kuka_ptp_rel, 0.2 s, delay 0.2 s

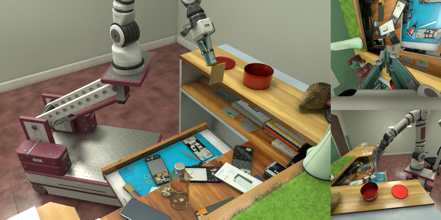R joints 30 5 2 119 -38 23 -37, 731 -294 471, 42 -48 -77, -51 58 -64, 0. Torso joints 384. Camera 786 -1296 980, -19 78 -60, 98 22 -2

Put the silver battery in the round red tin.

PTP_REL {A1 -4.38, A2 1.55, A3 1.81, A4 -2.57, A5 -2.68, A6 3.36, A7 5.71}
GRIP(0.0)
